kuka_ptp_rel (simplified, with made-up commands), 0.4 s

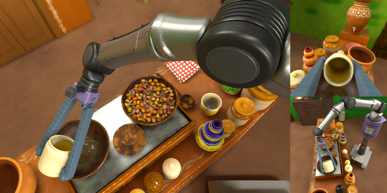R joints 28 68 61 64 61 61, 1030 -175 287, 49 63 -61, 79 -62 -1, 110. Torso joints 382. Camera 651 -5 1044, 7 -49 -87, -100 -1 -7

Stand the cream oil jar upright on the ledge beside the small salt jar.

PTP_REL {A1 -3.61, A2 -3.53, A3 -1.74, A4 -16.20, A5 -3.31, A6 13.76}
GRIP(100.2)
